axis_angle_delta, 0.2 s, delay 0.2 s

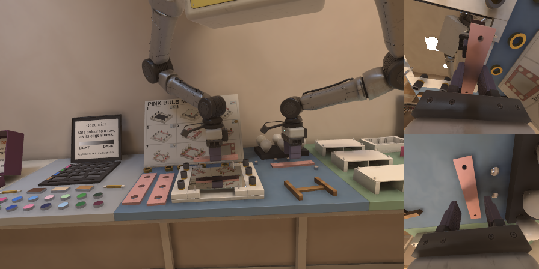R 279 -68 50, 0 0 -100, 92 39 0, 49. L 114 177 79, 0 0 -100, 93 36 0, 30. Base. Camera -643 -123 361, 88 40 -24, 40 -92 -8

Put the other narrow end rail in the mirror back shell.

right position: 0.0 0.0 -3.6
left position: 2.4 1.0 -1.1; rotation: 0.00 0.00 -1.00 0.5; gripper: 0.0
base: 0.0 0.0 0.0
